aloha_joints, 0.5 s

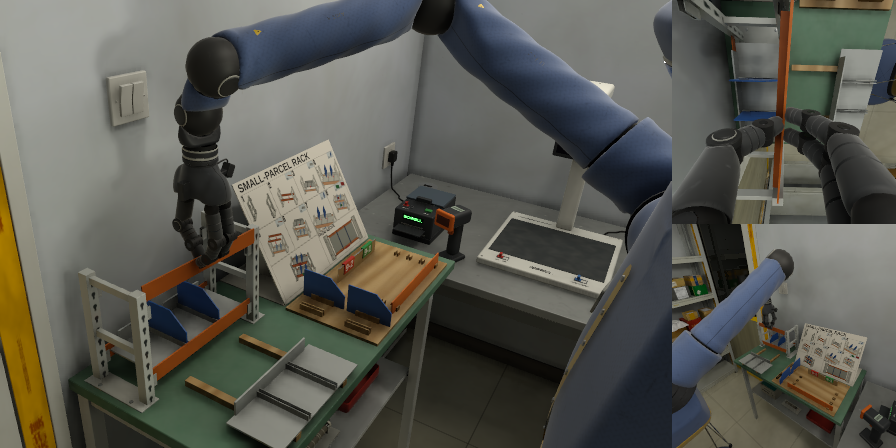R joints 121 8 -116 87 -71 31 -11, 810 74 232, 0 0 -100, -100 3 0, 0, tips 0 -11 176, 15 9 177, -15 8 177. Torso joints 609. Base. Camera 150 787 769, 43 -79 -44, -86 -50 6
[2.107, 0.144, -2.022, 1.511, -1.233, 0.544, -0.201, 0.00, 0.000, -0.011, 0.176, 0.015, 0.009, 0.177, -0.015, 0.008, 0.177, 0.609, 0.000, 0.000, 0.000]

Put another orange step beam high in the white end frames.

[2.101, 0.135, -2.034, 1.498, -1.226, 0.538, -0.240, 0.00, 0.000, 0.010, 0.165, 0.015, -0.007, 0.169, -0.015, -0.007, 0.170, 0.609, 0.000, 0.000, 0.000]
